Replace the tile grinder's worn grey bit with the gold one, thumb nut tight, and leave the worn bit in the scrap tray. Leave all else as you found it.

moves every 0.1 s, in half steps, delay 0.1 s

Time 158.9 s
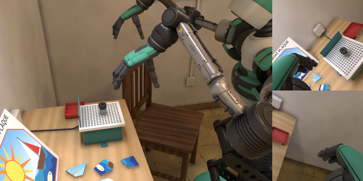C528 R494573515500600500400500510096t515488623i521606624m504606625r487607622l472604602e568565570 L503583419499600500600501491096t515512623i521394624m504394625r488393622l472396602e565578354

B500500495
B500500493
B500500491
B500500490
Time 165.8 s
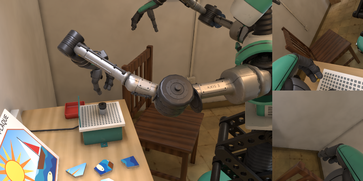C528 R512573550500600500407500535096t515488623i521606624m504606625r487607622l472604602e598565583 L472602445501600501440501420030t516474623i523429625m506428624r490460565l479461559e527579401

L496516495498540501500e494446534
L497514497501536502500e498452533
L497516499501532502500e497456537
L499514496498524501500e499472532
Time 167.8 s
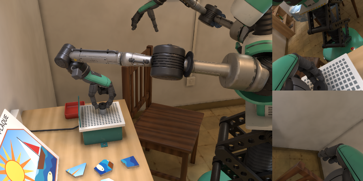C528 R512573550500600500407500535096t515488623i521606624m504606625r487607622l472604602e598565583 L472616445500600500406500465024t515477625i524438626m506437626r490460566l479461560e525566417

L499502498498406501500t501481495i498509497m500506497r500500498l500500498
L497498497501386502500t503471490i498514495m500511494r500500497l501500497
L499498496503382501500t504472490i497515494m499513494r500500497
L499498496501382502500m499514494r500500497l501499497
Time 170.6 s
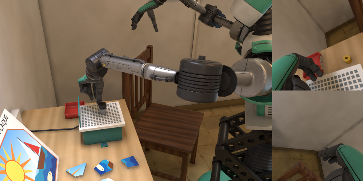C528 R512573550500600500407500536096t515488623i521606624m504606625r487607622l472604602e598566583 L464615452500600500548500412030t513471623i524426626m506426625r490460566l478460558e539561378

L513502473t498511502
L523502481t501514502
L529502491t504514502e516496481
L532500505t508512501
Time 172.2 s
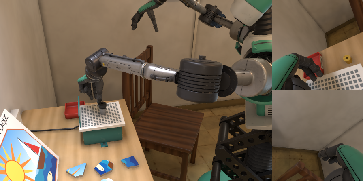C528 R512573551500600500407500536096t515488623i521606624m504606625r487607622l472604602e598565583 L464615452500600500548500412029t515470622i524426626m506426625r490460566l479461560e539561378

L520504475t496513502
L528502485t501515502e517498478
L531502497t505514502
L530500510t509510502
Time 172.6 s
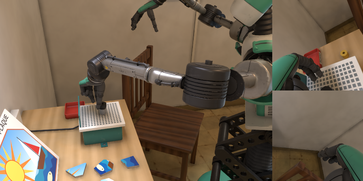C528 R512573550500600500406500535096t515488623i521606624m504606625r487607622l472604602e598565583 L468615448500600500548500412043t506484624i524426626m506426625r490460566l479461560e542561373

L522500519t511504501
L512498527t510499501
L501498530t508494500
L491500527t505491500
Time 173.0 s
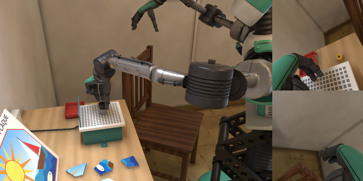C528 R512573550500600500406500535096t515488623i521606624m504606625r487607622l472604602e598565583 L471615452500600500548500412053t517493625i524426626m506426625r490460566l479461560e542561374

L481500518t502488499
L476498509t499487499
L471498498t495488499
L473500485t492492500
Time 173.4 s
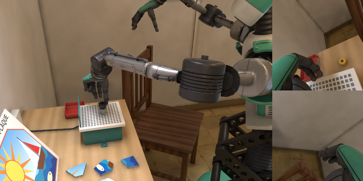C528 R512573550499600500407500536096t515488623i521606624m504606625r487607622l472604602e598565583 L467615455500600500548500412039t524480624i524426626m506426625r490460566l479461560e539561379

L482502475t490497500
L492504469t490502500
L503504469t491507501
L513504472t494511501e517500478
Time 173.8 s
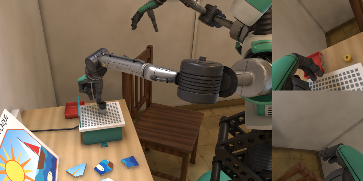C528 R512573550500600500407500536096t515488623i521606624m504606625r487607622l472604602e598565583 L464615451500600500548500412028t513469622i524426626m506426625r490460566l479461560e539562377

L523504481t498515502e517498478
L531504490t502516502
L531502503t506514502
L528498513t511509502
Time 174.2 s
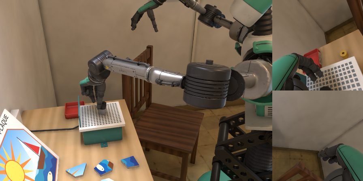C528 R512573550500600500406500535096t515488623i521606624m504606625r487607622l472604602e597566583 L469615448500600500548500412045t505486624i524426626m506426625r490460566l479461560e543562373

L519498523t512503501
L509500529t511497501
L496500529t508493500
L485498523t505490500
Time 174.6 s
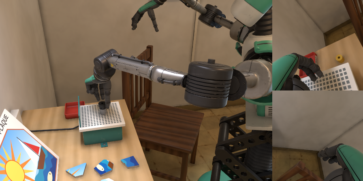C528 R512573550500600500406500535096t515488623i521606624m504606625r487607622l472604602e598566583 L471615453500600500548500412052t519493625i524426626m506426625r490460566l479461560e541561375

L477498513t501488499
L474500504t497488499
L474500493t494489499
L475502480t492494500
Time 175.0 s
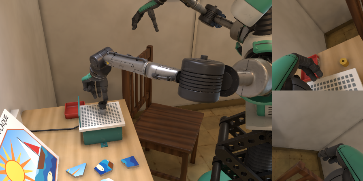C528 R512573551499600500407500536096t515488623i521606624m504606625r487607622l472604602e598566583 L466615455500600500548500412037t524478624i524426626m506426625r490460566l479461560e539561379

L485502472t490499500
L496504467t489504501e508500488
L509504469t490509501
L520504473t493513502
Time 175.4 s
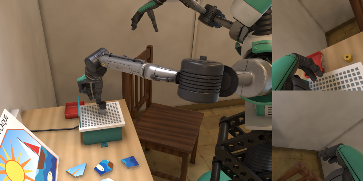C528 R512573551500600500407500536096t515488623i521606624m504606625r487607622l472604602e598566583 L464614450500600500548500412028t512468622i524426626m506426625r490460566l479461560e540561377

L528504485t498516502
L530502495t503516502
L522500502t508513502
Lt511507501
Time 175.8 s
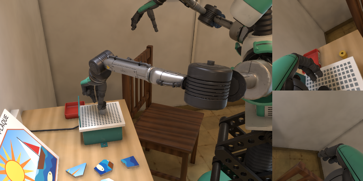C528 R512573550500600500406500535096t515488623i521606624m504606625r487607622l472604602e597566583 L469615448500600500548500412046t507487624i524426626m506426625r490460566l479461560e543562373

Lt510501501
Lt508497500
Lt505495500
L502500499t503493500
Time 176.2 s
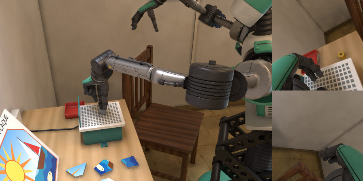C528 R512573550500600500406500535096t515488623i521606624m504606625r487607622l472604602e598566583 L469615448500600500548500412049t517490625i524426626m506426625r490460566l479461560e543562373

Lt502492500
Lt501491500
L502498499t501491500
L508496488t501490499
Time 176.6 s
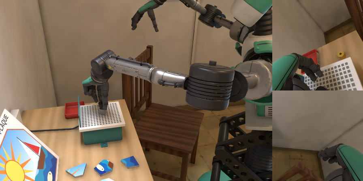C528 R512573550500600500406500535096t515488623i521606624m504606625r487607622l472604602e598566583 L470615448500600500548500412046t517487625i524426626m506426625r490460566l479461560e543562373

L514496480t500490499
L509496484t500492499
Lt499498500
Lt498502500
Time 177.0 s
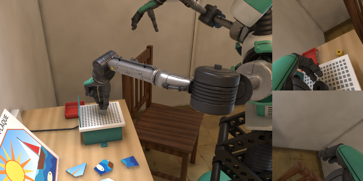C528 R512573550500600500407500536096t515488623i521606624m504606625r487607622l472604602e598566583 L471614445500600500548500412037t516478624i524426626m506426625r490460566l479461560e545563370

Lt498503500
Lt499498500i499504500m501503500
L502500499500498500500t499491500i499510500m501509500
L502500499500496500500t500489500i500513500m500512500
L499498498500494500500t500498500i500502500m500503500
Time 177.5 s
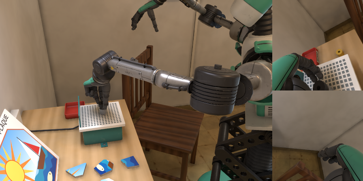C528 R512573550500600500407500535096t515488623i521606624m504606625r487607622l472604602e598566583 L471614445500600500549500413025t515474625i524435626m507434625r490460566l479461560e545563370

L500498500500486500500t501497499i500499499m500499499r500499499l500499499
L500498500500458500500t501489497i499502498m500502498r500500497l500500498
L502498499500430500500t502482494i499507497m499506497l501500497
L503496501501414502500r500500497l501500497e506500493
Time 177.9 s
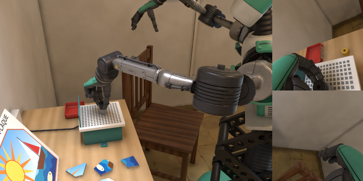C528 R512573550500600500406500535096t515488623i521606624m504606625r487607622l472604602e598566583 L471614445501600500572499431022t514471624i524434625m506434624r490460564l479461558e547562368

L501496504499408503500t503483495i499510498m500508498r500500497e491516504
L500498504498404501500i498511498r500500497l500500498
L499498503498396501500i498512497r500500497l500500498
L499496503499388503500i498511497r500500497l500499498
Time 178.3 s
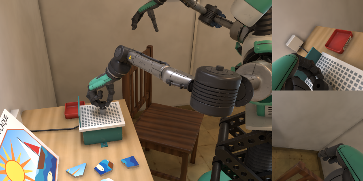C528 R512573550500600500407500535096t515488623i521606624m504606625r487607622l472604602e598566583 L471614445501600500600499494021t515471623i524434625m506435625r491460560l479461555e543562372

L501496502499384503500
L501496502498390501500r499499498l500499498
L501496502498430501500
hold
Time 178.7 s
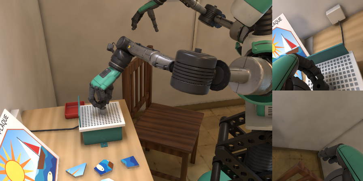C528 R512573550500600500407500535096t515488623i521606624m504606625r487607622l472604602e598566583 L471614445500600500579500561021t515471623i524435625m506435625r490460558l479460552e535558386

Lr500499499l500499499
Lt503486497i499509498m500506498
Lt502489498i499508498m500504498r500499499l500499499
L501500502499498498500r500499499
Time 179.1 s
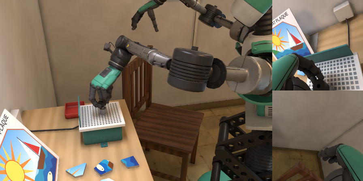C528 R512573550500600500407500535096t515488623i521606624m504606625r487607622l472604602e598566583 L471613445500600500578500562022t515471624i524434626m506435625r490459557l478458551e535558387

L501494504499508498500r500498499
L502484506500528500500e514490480
L505486519501552502500m500505498
L508502538500574500500t502488496
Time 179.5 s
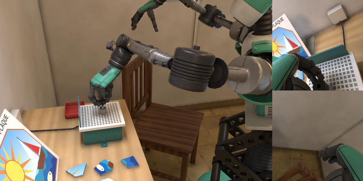C528 R512573550500600500406500535096t515488623i521606624m504606625r487607622l472604602e598565583 L472611447500600500589500546022t515471624i524434626m506435624r490457556l478458551e536557384

L510524548502584499500t502487496i498509497
L507538540502584499500t502485495i498510497m500506498
L505542526502568499500t503483495i498511497m499507498e513524472
L504536511501544502500e510514481
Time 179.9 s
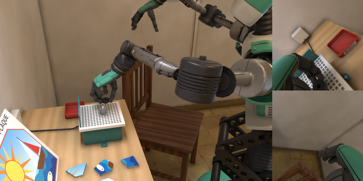C528 R512573550500600500407500535096t515488623i521606624m504606625r487607622l472604602e598565583 L473618455500600499600499490022t515471624i524435625m506435624r490457556l478458551e539562378

L503524503503522501500
Lt502483495
hold
hold
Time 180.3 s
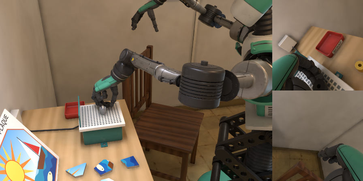C528 R512573550500600500407500535096t515488623i521606624m504606625r487607622l472604602e598566583 L473621456500600500598500480021t515471624i524435625m505436624r490457556l478458551e540563377

L499502498500498500500t501487496i499508497m500504498
L499504498t500496499i500503499m500501499
Lt500501500i500499500m500499500
Lt500501500i500499500m500499500
Lt500501500i500498500m500498500
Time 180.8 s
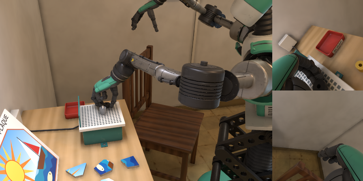C528 R512573550500600500407500535096t515488623i521606624m504606625r487607622l472604602e598566583 L473622455500600500598500481025t515473624i524433625m505434624r490457556l478458551e539563377

L500496500500502500500t500502500i500498500m500498500
L500484500t500506500i499493500m500494500r500501501l500501501
L501472497t500509500i500491500m500492501r500501502l500500503
L497472482i500493500m501493501r500502506l500501504
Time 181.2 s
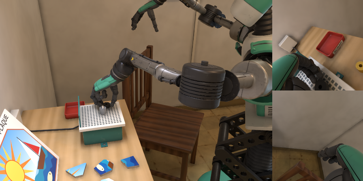C528 R512573550500600500407500535096t515488623i521606624m504606625r487607622l472604602e598566583 L473619455500600500598500480036t515479624i523427625m505428625r490458557l478459552e540563376

L493478464i500497500m501496501r500501504l501503504
L490490452r500503504l501502505
L492502450m500499500r500502503
L494516466r500501503
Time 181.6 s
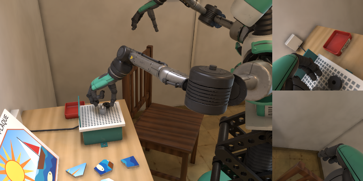C528 R512573550500600500406500535096t515488623i521606624m504606625r487607622l472604602e598566583 L471617446500600500598500480044t515483624i524424625m506424625r490461562l479461558e544565371

L498524488l500500502
L499518498r500500502
L500506500r500499502
hold
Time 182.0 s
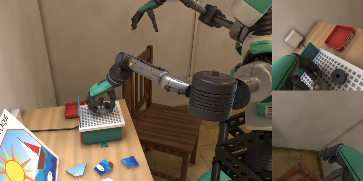C528 R512573550500600500407500535096t515488623i521606624m504606625r487607622l472604602e598566583 L471620445500600500598500480044t515483624i524424625m506424625r490460566l478461560e544566370

L502500499
Lt500498500i500503500m500503500
L500500500500498500500t500492500i500508500m500508500
Lt500488500i500512500m500512500
Lt500489500i500512500m500512500
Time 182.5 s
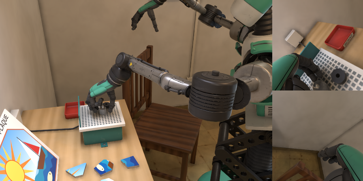C528 R512573550500600500407500535096t515488623i521606624m504606625r487607622l472604602e598566583 L471620445500600500598500481030t515476624i524431626m506431625r490460566l478461560e544566370

Lt500491500i500506500m500505500
Lt500498501i500505500m500504500
L500500500t500497499i500502499m500503499l501500499
Lt501491497i499505498m500506497r500500497l501500497
L500496500t502485494i499507497m500508496
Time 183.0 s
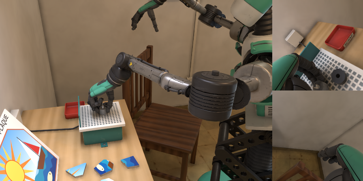C528 R512573550500600500407500535096t515488623i521606624m504606625r487607622l472604602e598566583 L471620445500600500598500481019t515471625i524438625m506437626r490460566l479461559e544566370

L500476500r500500497l501500497e503486503
L500454500t501484495i499508498m500509497r500500497l501500497
L501444504
L498452511500502500500t501485496r500500497l500500498
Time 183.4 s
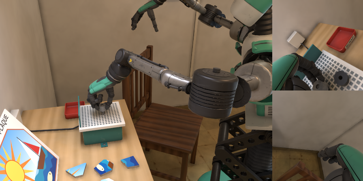C528 R512573550500600500407500535096t515488623i521606624m504606625r487607622l472604602e598565583 L471614445500600500598500481016t516470623i524439625m507438625r491460562l480461555e545563370

L489470532500504500500r499500497l500500498
L479490557500506500500
L462512581498508501500r500499498l500499498
L444526594500510500500e445490592
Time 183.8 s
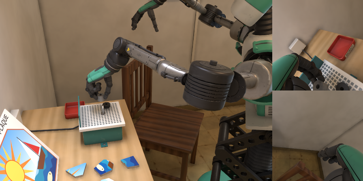C528 R512573550500600500407500536096t515488623i521606624m504606625r487607622l472604602e598565583 L468610453500600500598500478016t515470624i524440625m507438625r490460559l479461553e538560379

L428538592500510500500e449496603
L416546583501510502500r499499499l500499499
L410548568501510502500
L409552554501510502500
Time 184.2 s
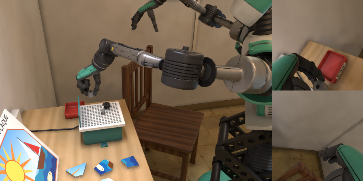C528 R512573550500600500407500536096t515488623i521606624m504606625r487607622l472604602e598565583 L452618472501600499596499470016t515470624i524440625m507438625r490459557l479459552e528563402

L417550536501508504500r500499499l500499499
L431548522
L457540510
L477532502
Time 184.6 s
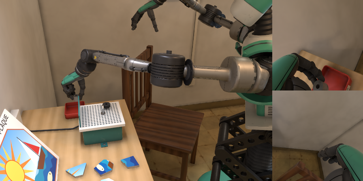C528 R512573550500600500407500536096t515488623i521606624m504606625r487607622l472604602e598565583 L436629479501600500594499466016t515470624i524440625m507438625r490458556l478458551e525573420

L490518497
hold
hold
hold
